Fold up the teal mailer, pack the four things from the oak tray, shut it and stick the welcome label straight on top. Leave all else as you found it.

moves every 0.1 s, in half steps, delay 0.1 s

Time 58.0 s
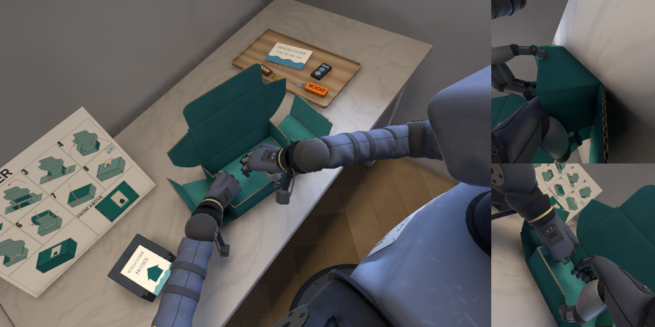C557 R486683353491599512412487545062t516510624i521586625m504587625r488587622l472589609e583667364 L454694357455556569416500446000t519465608i520451607m506454561r490457556l478458551e441655235

R540436516489448498500t499497500
R552440534490440500500t499496499
R558454545491444504500
R564474560492454510500t500498500
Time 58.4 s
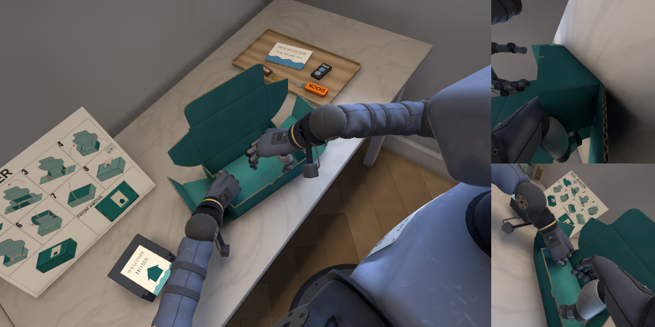C557 R494671355490599504402489516063t515509625i521586625m504587625r488587622l472589609e593658375 L454694357455556569416500446000t519465608i520451607m506454561r490457556l478458551e441655235

R568490572494462511500
R572498579496466511500
R572498581496466511500
R572498581494466511500
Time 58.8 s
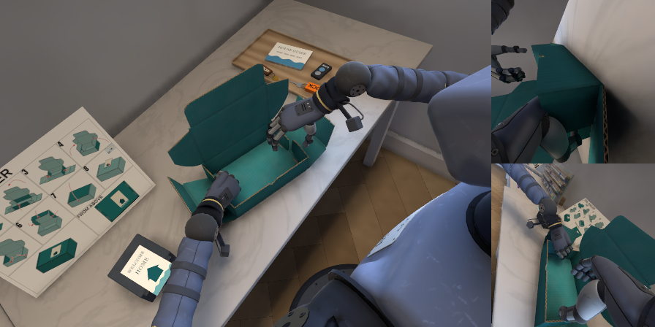C557 R509667369482598496403482486065t515507625i521586625m504587625r488587622l472589609e616647380 L454694358455556569416500446000t519465608i520451607m506454561r490457556l478458551e441654235

R570498579494466511500
R569498577496466511500
R569498576496466511500
R564498572496466511500
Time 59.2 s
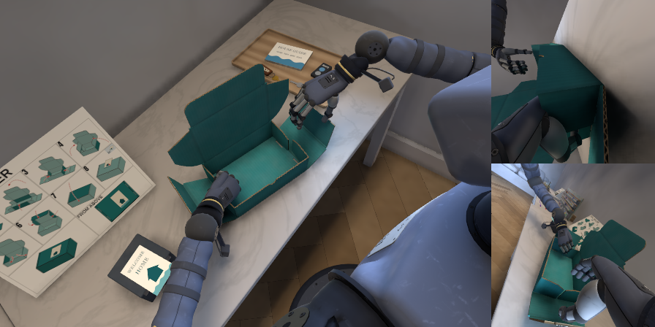C557 R524666386476596488411473464065t515507625i521586625m504587625r488587622l472589609e629640379 L454694358455556569416500446000t519465608i520451607m506454561r490457556l478458551e441654235

R557496566498470511500
R538498543499480506500
R517500521500490502500
hold
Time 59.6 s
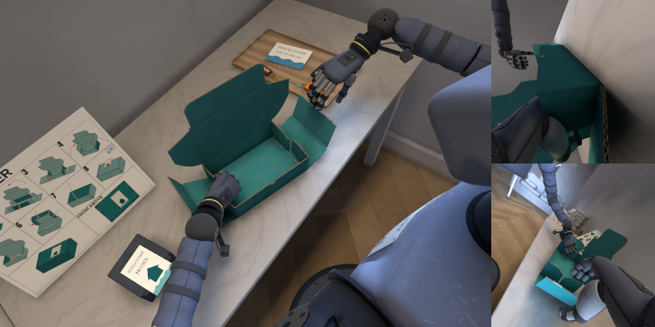C557 R536665399471594481422466448065t515507625i521586625m504587625r488587622l472589609e629639379 L454694358455556569416500446000t519465608i520451607m506454561r490457556l478458551e441654235

R498502502500498498500
hold
hold
hold
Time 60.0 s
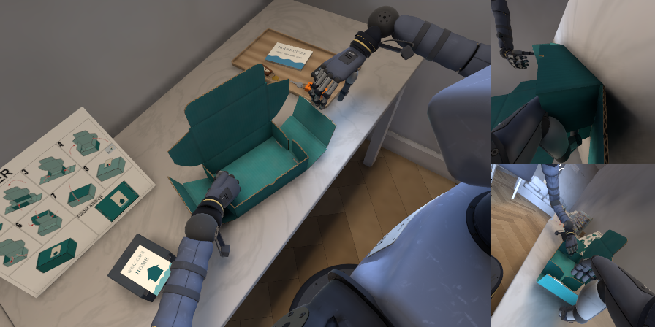C557 R537665400472594480423466446065t515507625i521586625m504587625r488587622l472589609e629639379 L454694357455556569416500446000t519465608i520451607m506454561r490457556l478458551e441654235

hold
R498500498
R499498496
hold
hold
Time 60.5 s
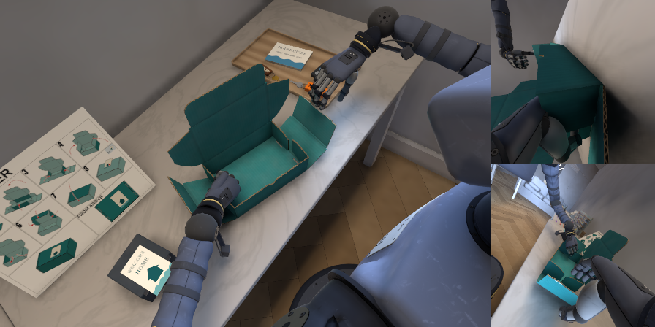C557 R537665399472594480423466446065t515507625i521586625m504587625r488587622l472589609e629639379 L454694358455556569416500446000t519465608i520451607m506454561r490457556l478458551e441654235

R503504504i500499500m500499500
R515522515495502507500t500508500i500490500m500491500r500491500l500491500
R530542526492502512500t500511500i500488500m500488500r500488500l500488500
R534554528491502514500t500511500i500494500m500489500
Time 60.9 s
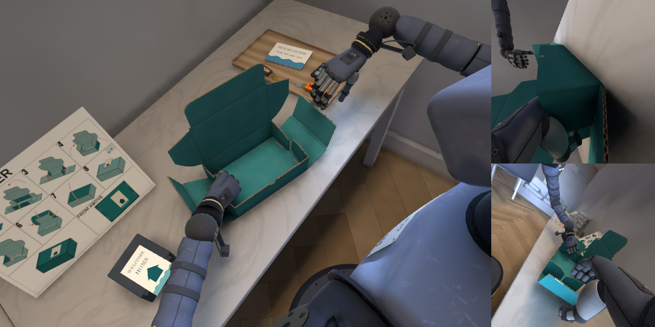C557 R538666400470593479424464447061t515509625i521584625m504585625r488585622l473587610e630640378 L454694357455556569416500446000t519465608i520451607m506454561r490457556l478458551e441654235

R527558523491502514500t500503500i500496500m500495500
R508562511490502512500t500503500l500499500
R489562496493500508500t500506499i500495500m500498500
R467542480502500498500t500502500i500499500m500499500
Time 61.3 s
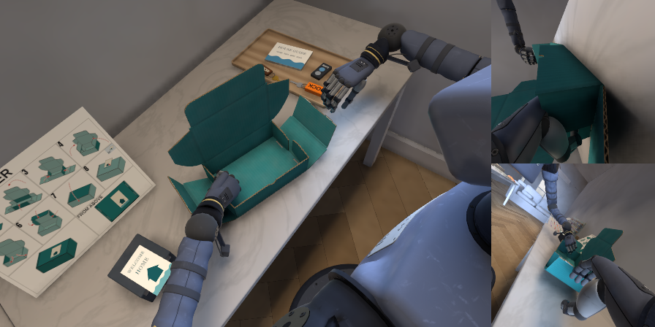C557 R543678404460588473427452451042t515518625i521575625m504574625r488575622l472577609e630645375 L454694358455556569416500446000t519465608i520451607m506454561r490457556l478458551e441654235

R451516469508500488500
R441496463511500483500m500501500
R439486462511500483500t500499500
R441478461509500486500e481490516
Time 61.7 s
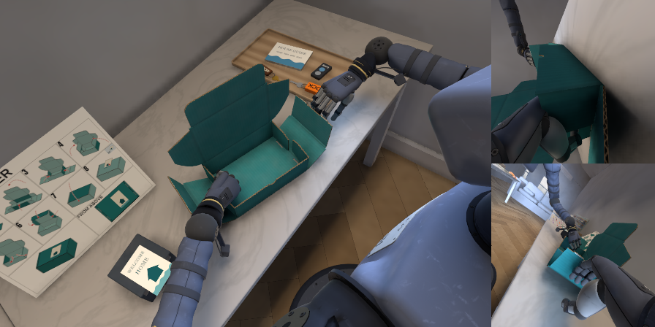C557 R535684398466591476425458449039t515520625i521574625m504573625r488575622l472577609e627648375 L454694358455556569416500446000t519465608i520451607m506454561r490457556l478458551e441654235

R443476463510500488500e477488519
R443478463508500490500
R441480461506500491500
R440486459504500489500
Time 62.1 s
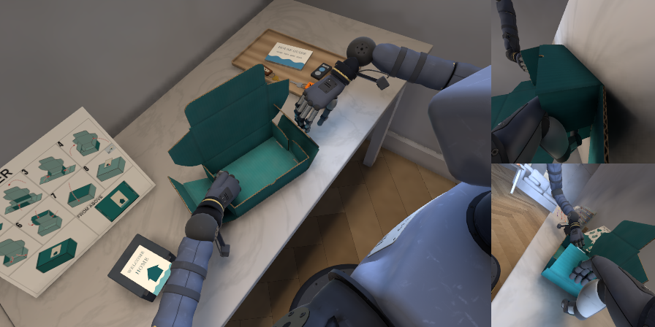C557 R523679390475595483421469446039t515520625i521574625m504573625r488575622l472577609e621647378 L454694358455556569416500446000t519465608i520451607m506454561r490457556l478458551e441654235

R442492459501500487500m499502500
R447508460496496482500
R452524465487494478500
R464540473477494480500i500503501m500503501
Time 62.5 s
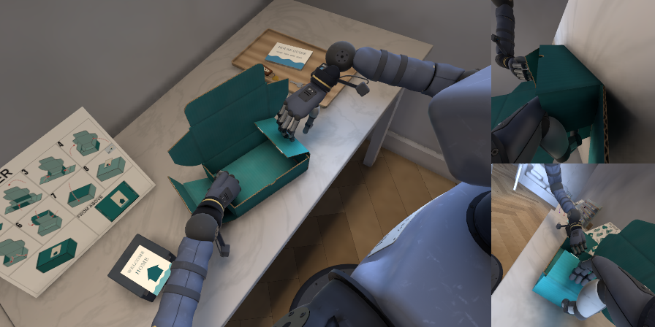C557 R512677382484597484419478445038t515520625i521572625m504573624r488575622l472577609e610647381 L454694358455556570416500446000t519465608i520451607m506454561r490457556l478458551e441655235

R477546480470494484500i500501500m500503502
R494546489467492489500
R503542493464492495500i500499500m501501501
R507538496463492500500
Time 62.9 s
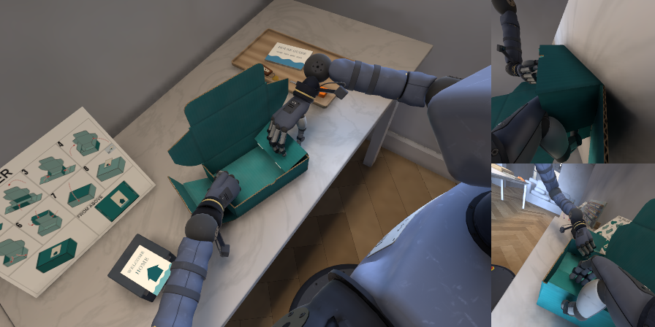C557 R507685376498593464419477445043t515517625i521575625m503576626r488575622l472577609e598651380 L454694358455556570416500446000t519465608i520451607m506454561r490457556l478458551e441655235

R508532500465492501500t501503500m501499500r500499500
R504522501478494501500t501504500r500498500
Rt500502500i500495500m500495500r500499500l500496500
R503504504496498501500t500501500i500494500m499494500l500495500
